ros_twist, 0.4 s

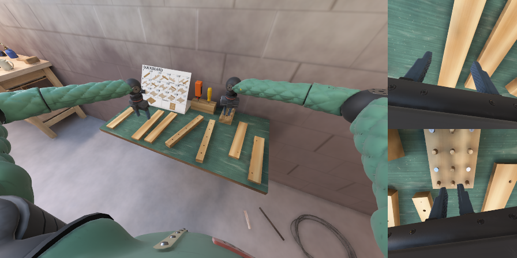R 868 -77 81, 0 0 -100, 0 -100 0, 19. L 730 466 90, 0 0 -100, -20 -98 0, 73. Base. Head 11 45. Camera 144 19 644, 68 13 -72, 18 -98 0

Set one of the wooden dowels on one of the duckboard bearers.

right_twist: {linear: {x: 0.001, y: -0.003, z: -0.066}, angular: {x: 0.00, y: -0.02, z: 0.00}}
right_gripper: {position: 0.019}
left_twist: {linear: {x: 0.000, y: 0.000, z: 0.000}, angular: {x: 0.00, y: 0.00, z: 0.00}}
left_gripper: {position: 0.073}
cmd_vel: {linear: {x: 0.000, y: 0.000}, angular: {z: 0.000}}
head: {pan: 0.00, tilt: 0.00}
